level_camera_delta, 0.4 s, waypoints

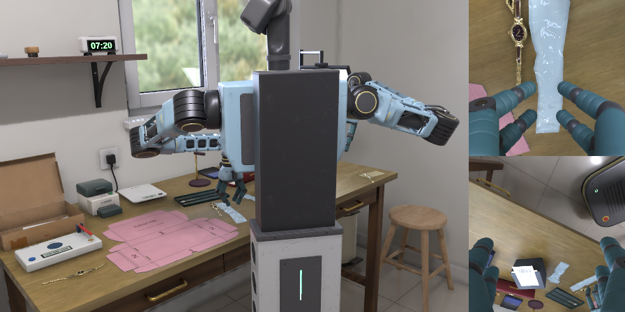R 387 335 1491, -16 97 15, -37 8 -93, 112, tips 19 -66 131, 19 66 131, -19 66 131, -19 -66 131. L -28 532 1448, 0 100 0, 92 0 38, 22, tips 19 19 131, 19 -19 131, -19 -19 131, -19 19 131. Base. Camera 584, -1 25 97, 100 3 0

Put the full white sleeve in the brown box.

R500500500t500500500i500500500m500500500r500500500 L501540500500500500501t500500500i500500500m500500500r500500500
